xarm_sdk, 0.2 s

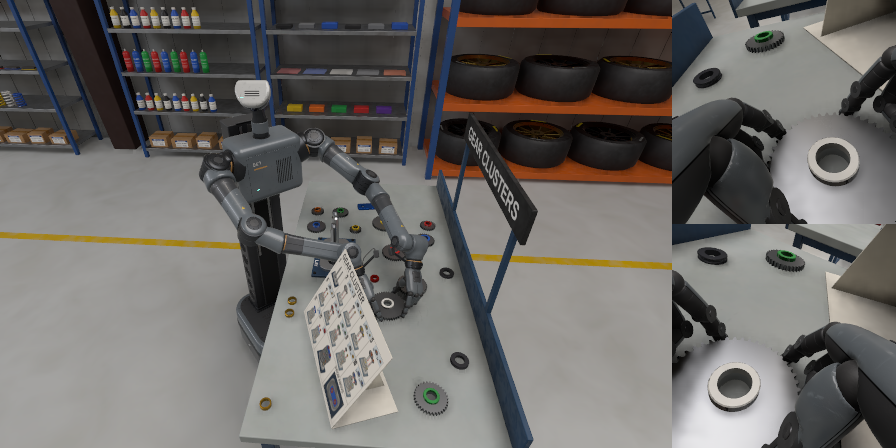R 700 70 861, 17 32 -93, 85 -52 -3, 67, tips 15 -11 122, 29 101 125, 6 44 75, -13 40 67. L 740 157 861, -15 -34 -93, -94 33 3, 66, tips 15 10 122, 29 -101 124, 6 -44 75, -13 -40 66. Base. Camera 1360 -574 1881, -66 47 -58, 58 81 0
right.set_servo_cartesian([700.4, 69.8, 861.2, -178.3, -21.3, 57.8])
right.set_gripper_position(590)
right.move_thumb(14.6, -10.9, 122.2)
right.move_index(28.5, 100.7, 124.8)
right.move_middle(5.6, 43.5, 75.0)
right.move_ring(-13.1, 40.0, 66.6)
left.set_servo_cartesian([740.0, 156.8, 861.2, 177.9, -21.9, -108.5])
left.set_gripper_position(585)
left.move_thumb(15.1, 9.9, 122.5)
left.move_index(28.6, -101.5, 124.4)
left.move_middle(5.6, -43.9, 74.7)
left.move_ring(-13.1, -40.5, 66.4)
base.move(0.0, 0.0, 0.0)

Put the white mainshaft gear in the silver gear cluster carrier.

right.set_servo_cartesian([703.2, 77.2, 858.0, -178.1, -21.4, 57.9])
right.set_gripper_position(457)
right.move_thumb(17.6, 8.1, 126.1)
right.move_index(27.5, 85.7, 126.8)
right.move_middle(5.6, 43.5, 72.0)
right.move_ring(-13.1, 40.0, 63.6)
left.set_servo_cartesian([737.4, 149.5, 858.0, 177.6, -22.2, -108.6])
left.set_gripper_position(441)
left.move_thumb(17.1, -4.1, 126.5)
left.move_index(26.6, -83.5, 127.4)
left.move_middle(5.6, -43.9, 71.7)
left.move_ring(-13.1, -40.4, 63.4)
